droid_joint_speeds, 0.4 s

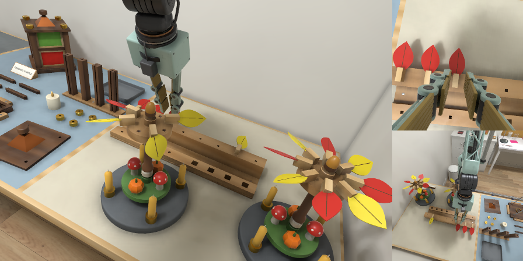R joints -5 34 105 -8 20 14, 891 64 120, 36 -2 -93, -2 -100 1, 26. Torso joints 18. Camera 303 -232 512, 77 26 -58, 42 -90 15

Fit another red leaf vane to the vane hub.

[0.00, 0.02, -0.02, 0.07, 0.00, -0.11, 0.85, 0.000]
